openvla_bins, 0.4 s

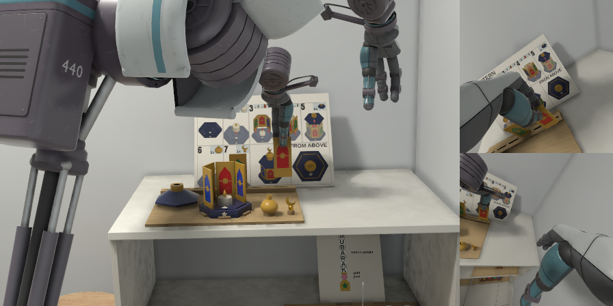R 322 -120 1353, 4 98 21, 49 -20 85, 119, tips 21 -14 152, 30 130 154, 6 130 154. L 147 -38 1748, 5 95 30, -3 31 -95, 0, tips 22 -48 153, 30 -67 154, 6 -68 154. Base. Camera 513, -4 -98 -21

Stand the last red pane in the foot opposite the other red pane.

128 128 128 128 128 128 255 128 128 128 128 128 128 128 128 128 99 136 63 128 128 128 0 128 128 128 128 128 128 128 128 128 128 128 128
